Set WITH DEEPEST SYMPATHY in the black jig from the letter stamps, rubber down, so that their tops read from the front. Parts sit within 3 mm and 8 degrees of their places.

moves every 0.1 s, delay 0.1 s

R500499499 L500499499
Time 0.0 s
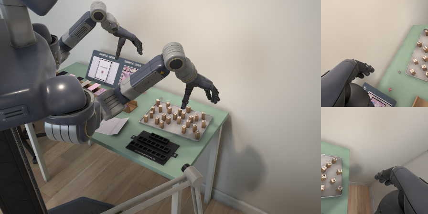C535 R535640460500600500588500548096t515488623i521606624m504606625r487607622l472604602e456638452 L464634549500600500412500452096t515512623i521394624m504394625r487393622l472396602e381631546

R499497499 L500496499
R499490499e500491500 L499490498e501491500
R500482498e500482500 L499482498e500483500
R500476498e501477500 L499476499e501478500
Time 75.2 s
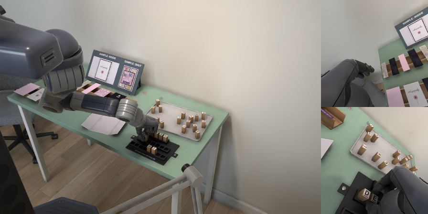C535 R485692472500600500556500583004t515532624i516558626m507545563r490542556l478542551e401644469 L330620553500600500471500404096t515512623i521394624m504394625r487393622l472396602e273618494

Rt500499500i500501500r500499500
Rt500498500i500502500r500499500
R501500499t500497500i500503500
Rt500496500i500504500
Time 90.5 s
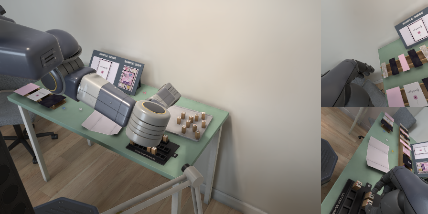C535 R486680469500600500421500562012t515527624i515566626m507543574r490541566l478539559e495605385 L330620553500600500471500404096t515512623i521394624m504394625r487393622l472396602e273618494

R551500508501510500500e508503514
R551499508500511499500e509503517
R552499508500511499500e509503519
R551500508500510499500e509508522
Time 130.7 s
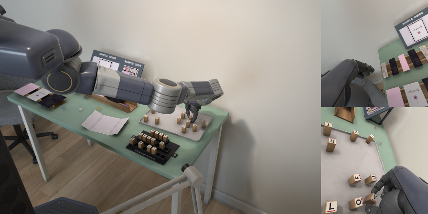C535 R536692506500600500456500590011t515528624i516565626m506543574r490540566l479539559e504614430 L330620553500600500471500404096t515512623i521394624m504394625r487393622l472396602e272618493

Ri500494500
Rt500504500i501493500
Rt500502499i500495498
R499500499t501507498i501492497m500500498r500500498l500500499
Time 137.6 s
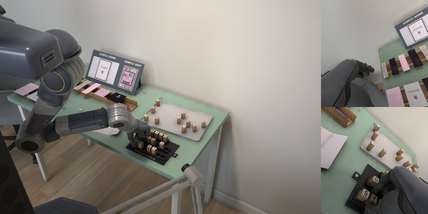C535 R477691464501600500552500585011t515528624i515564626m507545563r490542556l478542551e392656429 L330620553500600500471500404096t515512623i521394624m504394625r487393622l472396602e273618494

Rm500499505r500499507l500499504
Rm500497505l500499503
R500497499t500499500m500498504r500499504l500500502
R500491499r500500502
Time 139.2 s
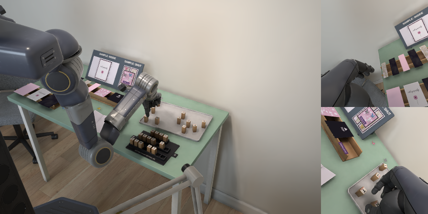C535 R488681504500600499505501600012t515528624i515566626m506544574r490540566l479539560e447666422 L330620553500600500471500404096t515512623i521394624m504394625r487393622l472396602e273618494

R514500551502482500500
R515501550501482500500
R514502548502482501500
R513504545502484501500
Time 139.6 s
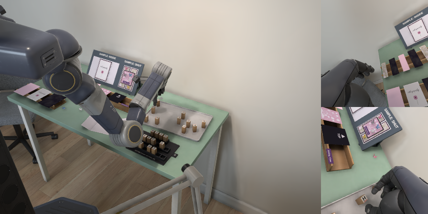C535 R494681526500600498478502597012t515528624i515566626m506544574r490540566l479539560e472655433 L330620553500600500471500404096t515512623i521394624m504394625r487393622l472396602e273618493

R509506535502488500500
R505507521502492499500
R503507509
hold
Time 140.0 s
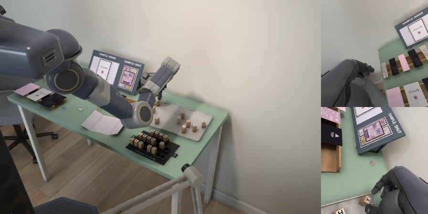C535 R497684539501600499462501593012t515528624i515566626m506544574r490540566l479539560e480646446 L330620553500600500471500404096t515512623i521394624m504394625r487393622l472396602e272618493

R500500500
hold
hold
R500508500
R500515500
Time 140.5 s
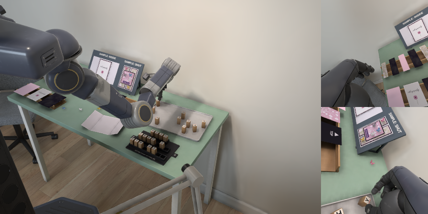C535 R497685540501600500462500593012t515528624i515566626m506544574r490540566l479539560e480645447 L330620553500600500471500404096t515512623i521394624m504394625r487393622l472396602e272618493

R499517499
R499514499
R500508499
hold
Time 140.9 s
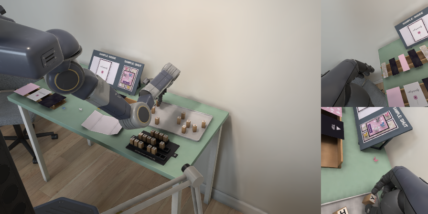C535 R497691540500600500462500593012t515528624i515566626m506544574r490540566l479539560e478647447 L330620553500600500471500404096t515512623i521394624m504394625r487393622l472396602e272618493

hold
hold
Rt500504500i501493499
hold
Rt500504500i501494500
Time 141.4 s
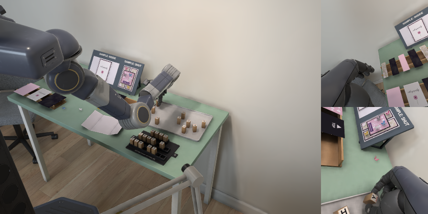C535 R497692540501600500462500593009t515530624i515563625m506544574r490540566l479539560e478647447 L330620553500600500471500404096t515512623i521394624m504394625r487393622l472396602e272618493

Rt500504500i500496500
Rt500501500i500499500
Rt501504499i501495498m500500499r500500499l500500499
Rt501508497i502491497m500500497r500500497l500500497
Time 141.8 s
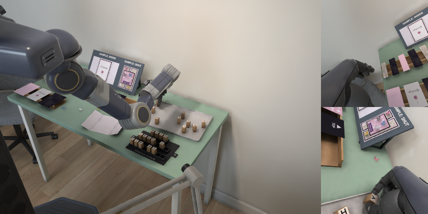C535 R497692540501600500462500593005t515532625i516560626m506544574r490540566l479539560e478647447 L330620553500600500471500404096t515512623i521394624m504394625r487393622l472396602e272618493

Rt501511496i502490496l501500497
R499495499t501510497i501491497m500500497r500500497
R499488498t501511497i501490497m500500497r500500497l501501497
R500481492500505500500m500500497
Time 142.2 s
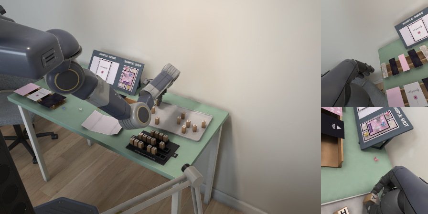C535 R497691540501600500462500593004t515533624i516559625m506544571r490540562l479539556e478647447 L330620553500600500471500404096t515512623i521394624m504394625r487393622l472396602e272618493

R501475481500514501500m500500497r500500497
R502476469500523501500m500500497r500500497l500500498
R502482460500530500500e480522466
R502489456500533500500m500500497r500501498l500500498
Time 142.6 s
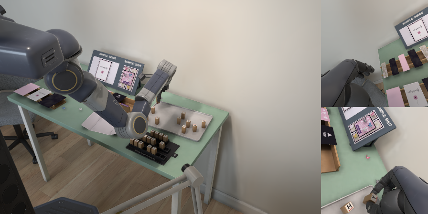C535 R498681530500600500487500599003t515533624i516559625m506544567r491540559l479540553e476651439 L330620553500600500471500404096t515512623i521394624m504394625r487393622l472396602e272618493

R502494456500534500500
R502497456499535500500m500500497r499501499l500501499
R502499455499535500500
R502500454499535500500i502489496m500501498r499501499l500501499
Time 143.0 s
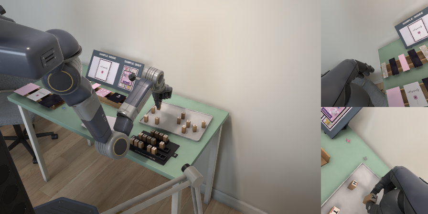C535 R499678511500600501538499593004t515533624i516559625m506544564r490541557l479540552e460661427 L330620553500600500471500404096t515512623i521394624m504394625r487393622l472396602e273618493

R502501454499534500500
R502501455499534500500
R503501455499535500500r500502499l500501500
R503501455499535500500
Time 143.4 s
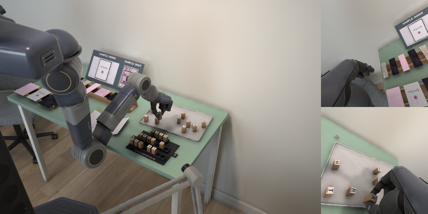C535 R501678492501600501579499561004t515533624i516559625m506545563r490542557l478541551e441666422 L330620553500600500471500404096t515512623i521394624m504394625r487393622l472396602e273618494

R502502455499534501500
R502502455499534501500
R502502455499535500500
R503503455499535500500
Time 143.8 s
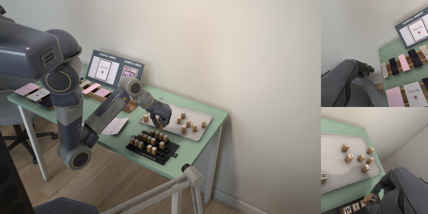C535 R502678472500600501599500513004t515533624i516559625m506545563r490543556l478542551e428667421 L330620553500600500471500404096t515512623i521394624m504394625r487393622l472396602e273618494

R503505455499534501500
R503509456499533501500
R502513460499530500500
R501516470499523500500
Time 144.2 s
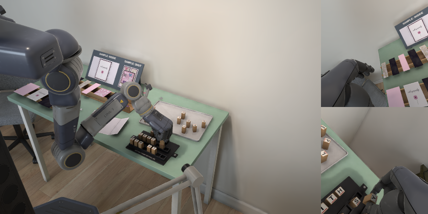C535 R503681454500600501593500463004t515533624i516559625m506545563r490543556l478542551e423666421 L330620553500600500471500404096t515512623i521394624m504394625r487393622l472396602e273618494

R501516483499513501500
R501513493499505501500
hold
hold
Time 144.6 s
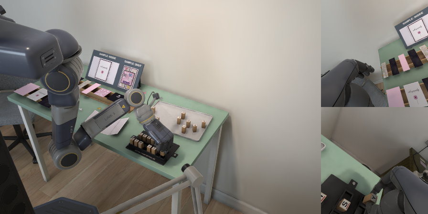C535 R504687447500600500585500448004t515533624i516559625m506545563r490543556l478542551e420666421 L330620553500600500471500404096t515512623i521394624m504394625r487393622l472396602e273618494

R500500499
R500500499
R500500499500501500500
R501499498500504500500
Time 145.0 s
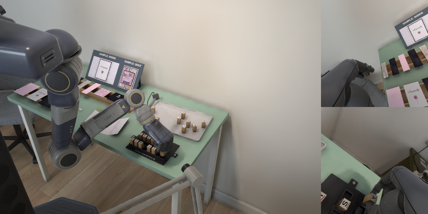C535 R504687447500600500585500448004t515533624i516559625m506545563r490543556l478542551e420666421 L330620553500600500471500404096t515512623i521394624m504394625r487393622l472396602e273618494

R501501498500504500500
R500504498
R500507499
R500509499
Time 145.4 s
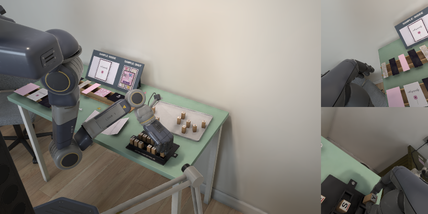C535 R504688447500600500583500444004t515533624i516559625m506545563r490543556l478542551e421666421 L330620553500600500471500404096t515512623i521394624m504394625r487393622l472396602e273618494

R500509499
R500507499
R500505499
hold
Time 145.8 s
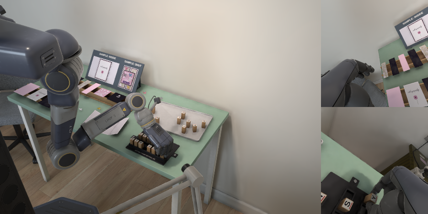C535 R504691447500600499583500444004t515533624i516559625m506545563r490543556l478542551e419666421 L330620553500600500471500404096t515512623i521394624m504394625r487393622l472396602e273618494

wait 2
Rt501505499i501495499
Rt500499500i500499500
Rt500499500i500501500
Rt500497500i500503500
hold
Rt500498500
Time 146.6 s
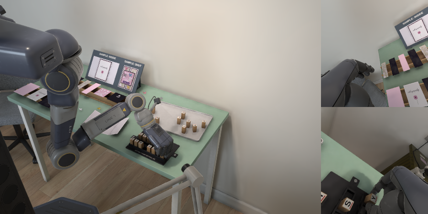C535 R504692447500600499583500444007t515530624i516560625m506545563r490543556l478542551e419666421 L330620553500600500471500404096t515512623i521394624m504394625r487393622l472396602e273618494

Rt500499500i499503500m500500502r500499502l500499501
Rm500499507r500500504l501498505
Rm500499505r500499503l500499503
Ri499501500m500499507r500498506l501498505
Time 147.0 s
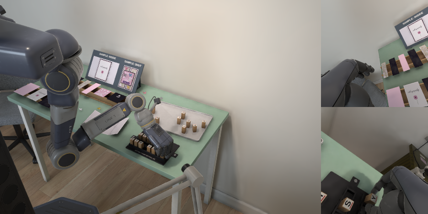C535 R504692447500600499583500444010t515529624i516564626m507544567r490542559l478540554e419666421 L330620553500600500471500404096t515512623i521394624m504394625r487393622l472396602e273618494

R501497499m500500505r500498505l501499504
R500491499m500500505r500500503l501499504
R500483500r500500502
R500477501r500500502
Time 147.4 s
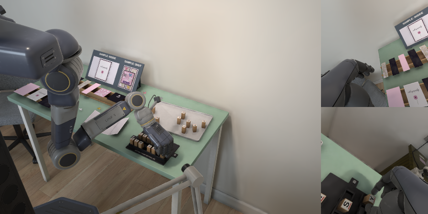C535 R504689447500600499583500444011t515529624i515565626m507544573r490541564l479539559e420666421 L330620553500600500471500404096t515512623i521394624m504394625r487393622l472396602e273618494

R498477509500499500500m500500501l500500501
R494483520500498500500
R490491532500496500500
R487497542500495500500
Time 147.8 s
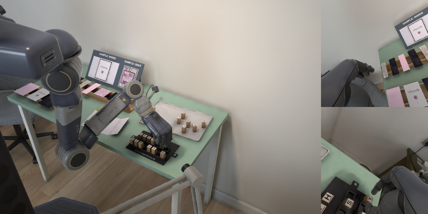C535 R502681453500600499584499446011t515529624i515565626m507544574r490541566l479539560e427667421 L330620553500600500471500404096t515512623i521394624m504394625r487393622l472396602e273618494

R486500547500495500500e534500502
R485500548501494501500
R487500543501495501500
R488500539500495500500e524496518
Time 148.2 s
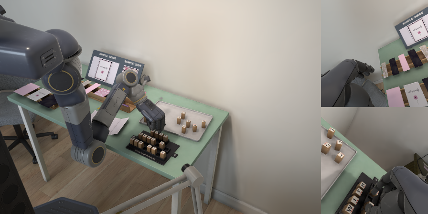C535 R495680474500600500589500453011t515529624i515565626m507544574r490541566l479539560e440667423 L330620553500600500471500404096t515512623i521394624m504394625r487393622l472396602e273618494

R490500535500496500500e509498523
R489500537501496501500e501498528
R486501543501495501500e502496531
R485503545501494500500e505494530
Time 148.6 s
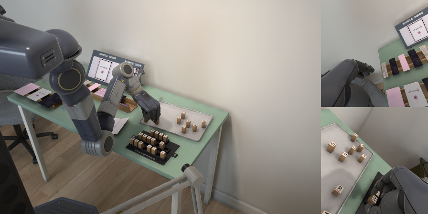C535 R490681490500600499591500459011t515529624i515565626m507544574r490541566l479539560e446665433 L330620553500600500471500404096t515512623i521394624m504394625r487393622l472396602e273618494

R487505542500494500500
R491507531500496500500
R494508517501498500500
R497506506
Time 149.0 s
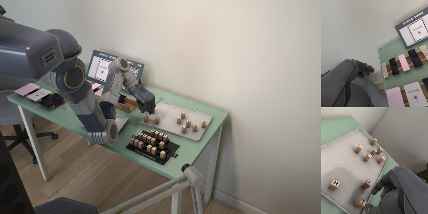C535 R485683506500600499594499465011t515529624i515565626m507544574r490541566l479539560e449662444 L330620553500600500471500404096t515512623i521394624m504394625r487393622l472396602e273618493

R499503501
hold
hold
R501501499
R501507499500499500500
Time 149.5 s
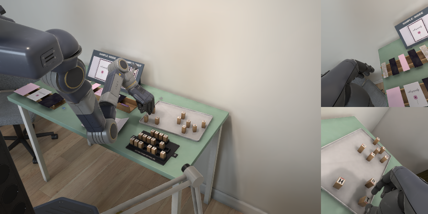C535 R484685507500600500594500465011t515529624i515565626m507544574r490541566l479539560e449662445 L330620553500600500471500404096t515512623i521394624m504394625r487393622l472396602e272618493

R501514499
R501516499
R501514499
R500508499
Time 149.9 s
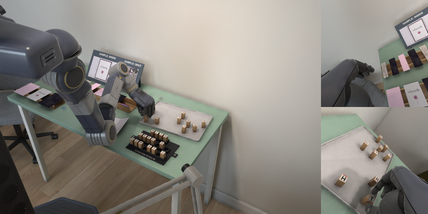C535 R484690507500600499594500466011t515529624i515565626m507544574r490541566l479539560e448663443 L330620553500600500471500404096t515512623i521394624m504394625r487393622l472396602e273618493

R500503499
hold
hold
Rt500503500i501495500
Rt500504500
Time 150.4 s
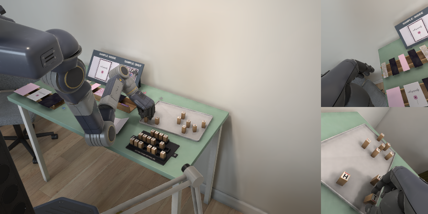C535 R484692507500600500594500466011t515529624i515565626m507544574r490541566l479539560e447663442 L330620553500600500471500404096t515512623i521394624m504394625r487393622l472396602e273618493

Rt500504500i501494500
Rt500504500i500495500
Rt500501500i500498499
Rt500505499i500494498m500500499r500500499l500500499
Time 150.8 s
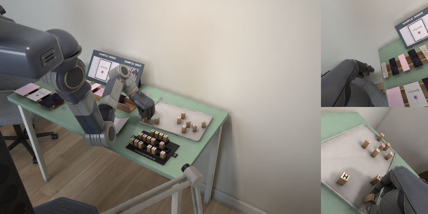C535 R484692507500600500594499466005t515532624i516560626m507544574r490541566l479539560e447663442 L330620553500600500471500404096t515512623i521394624m504394625r487393622l472396602e273618493

Rt501509497i502490496m500500497r500500497l501500497
Rt501511496i502489496
R500499499t501512496i502489496m500500497r500500497l501501497
R500493499m500500497r500500497l501501497
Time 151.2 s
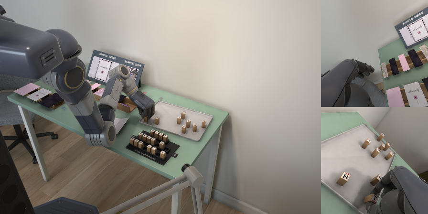C535 R484692507500600500594500466004t515532624i516558625m507544572r490541563l479539557e447663442 L330620553500600500471500404096t515512623i521394624m504394625r487393622l472396602e273618493

R501485497500499500500m500500497
R505477490500493500500m500500497r500500497l500500498
R509472481500485500500
R513476470500477501500m500500497r500501497l500500498
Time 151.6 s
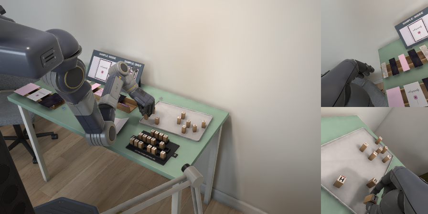C535 R485686506500600500596500470004t515533624i516558625m507544568r490541560l479540554e447663442 L330620553500600500471500404096t515512623i521394624m504394625r487393622l472396602e273618493

R517483462500471501500
R518489458500468500500m500500497r500501498l500501498
R518494457500467500500
R519498457500466500500m500501498r499501499
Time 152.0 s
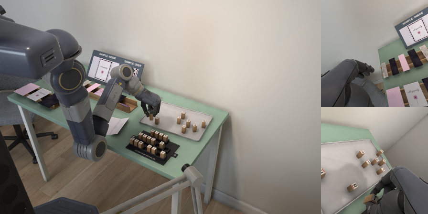C535 R492678491499600500599501510004t515533624i516558625m507544565r490542557l479540552e438667427 L330620553500600500471500404096t515512623i521394624m504394625r487393622l472396602e273618493

R519499457500466499500
R519500457500466499500
R519500458500467499500
R517500462500470499500
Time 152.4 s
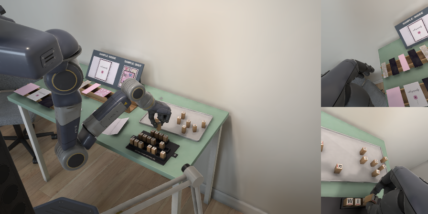C535 R501677473499600500582501557004t515533624i516558625m507545563r490542557l478541551e426667421 L330620553500600500471500404096t515512623i521394624m504394625r487393622l472396602e273618494

R514502468500473500500
R509509478500481500500
R505516488500490500500
R501518495500496500500
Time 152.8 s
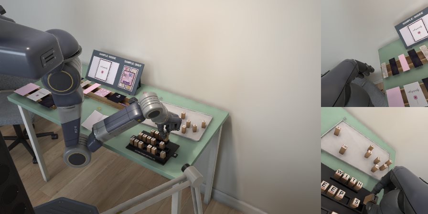C535 R507679459500600500555500583004t515533624i516558625m507545563r490542557l478541551e431667425 L330620553500600500471500404096t515512623i521394624m504394625r487393622l472396602e273618494

R500515498
R500509499
R500503500
hold
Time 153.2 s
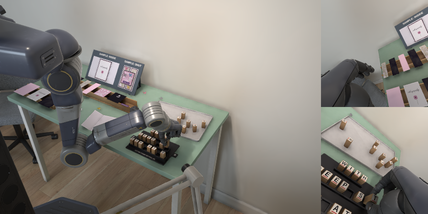C535 R507685458500600500552500585004t515533624i516558625m507545563r490542557l478541551e429667424 L330620553500600500471500404096t515512623i521394624m504394625r487393622l472396602e273618494

hold
R500502499500501500500
R500505499500503500500
R500507500
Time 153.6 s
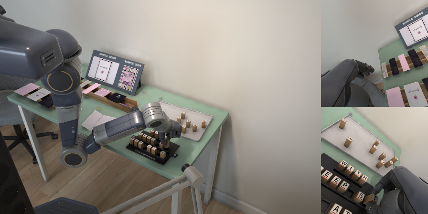C535 R507686458500600500554500584004t515533624i516558625m507545563r490542557l478541551e428667424 L330620553500600500471500404096t515512623i521394624m504394625r487393622l472396602e273618494

R500507500
R500508499
R500509499
R500508499
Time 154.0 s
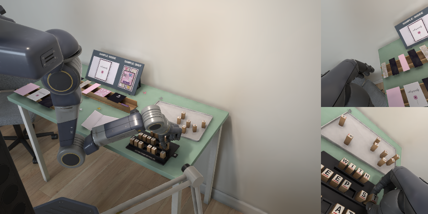C535 R507689458500600500555500584004t515533624i516558625m507545563r490542557l478541551e426667424 L330620553500600500471500404096t515512623i521394624m504394625r487393622l472396602e273618494

R500506499
R500503499
R500501499
hold
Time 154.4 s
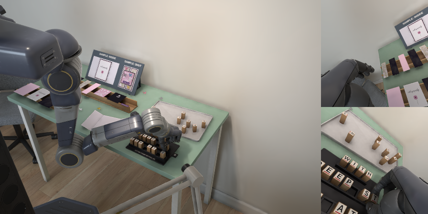C535 R507692458500600500555500584004t515533624i516558625m507545563r490542557l478541551e425667424 L330620553500600500471500404096t515512623i521394624m504394625r487393622l472396602e273618494

hold
Rt501506499i501495499
Rt500499500i500499500
Rt500498500i500501500
Rt500497500i500502500
